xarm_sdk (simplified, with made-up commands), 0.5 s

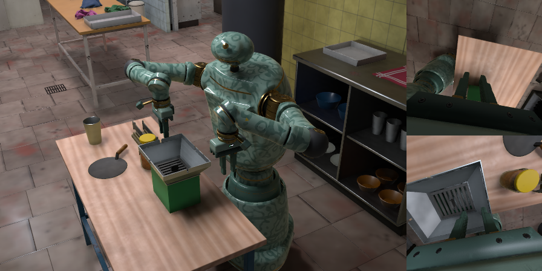R 450 -66 265, 0 0 -100, -22 -98 0, 32. L 453 329 290, 0 0 -100, 98 -22 0, 24. Base. Camera 1244 1248 1111, -52 -69 -49, -79 62 -4
right.set_servo_cartesian([449.6, -65.7, 265.0, -179.8, 0.1, -12.6])
right.set_gripper_position(246)
left.set_servo_cartesian([453.1, 329.4, 289.6, -179.7, 0.2, 77.5])
left.set_gripper_position(187)
base.move(0.0, 0.0, 0.0)

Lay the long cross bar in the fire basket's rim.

right.set_servo_cartesian([449.3, -66.6, 264.6, -179.8, 0.0, -12.6])
left.set_servo_cartesian([452.9, 328.1, 290.4, -179.8, 0.0, 77.5])
base.move(-33.0, -108.1, -4.0)
